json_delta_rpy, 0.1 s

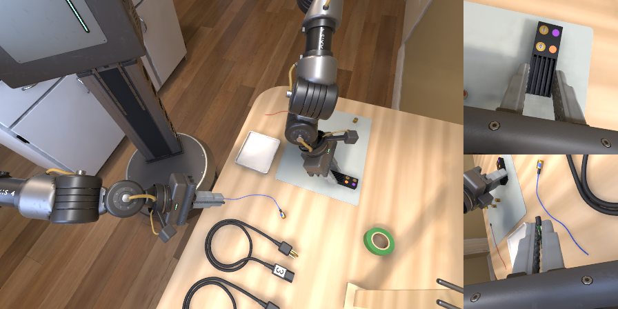R 527 253 88, 8 84 -54, 45 -51 -73, 5. L 532 581 19, 39 44 -81, 75 -66 0, 27. Camera 734 273 636, -50 8 -86, 28 96 -8

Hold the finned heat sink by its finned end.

{"right": {"rotation": {"roll": 0.1, "pitch": 0.7, "yaw": -0.5}, "grip": 0.00}, "left": {"position": {"x": 0.3, "y": 0.0, "z": 6.0}, "grip": 0.00}}
